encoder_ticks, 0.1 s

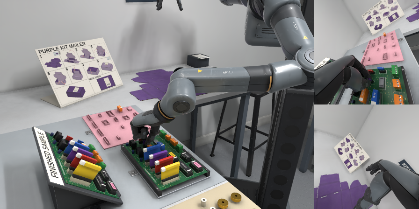R joints 49 74 -17 116 -110 93 -136, 507 -197 1239, 0 0 -100, 100 0 0, 96, tips 17 -13 122, 29 106 123, 6 107 125, -18 107 121. L joints -30 51 22 103 79 -49 -30, 393 546 898, 8 -8 -99, -98 17 -9, 0, tips 15 -41 123, 24 -52 125, 6 -45 64, -14 -42 57. Torso joints 754. Base. Camera 159 1225 1342, 26 -88 -41, -96 -28 0
2610,2890,1849,3371,801,3107,497,96,17,-13,122,29,106,123,6,107,125,-18,107,121,1703,2624,2293,3222,2946,1489,1709,0,15,-41,123,24,-52,125,6,-45,64,-14,-42,57,754,0,0,2048

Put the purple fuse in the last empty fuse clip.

2617,2884,1843,3368,797,3111,498,96,17,-13,122,29,106,124,6,107,125,-18,107,121,1721,2626,2282,3198,2951,1487,1698,0,22,-58,116,23,-34,116,6,-44,64,-13,-42,57,754,0,0,2048
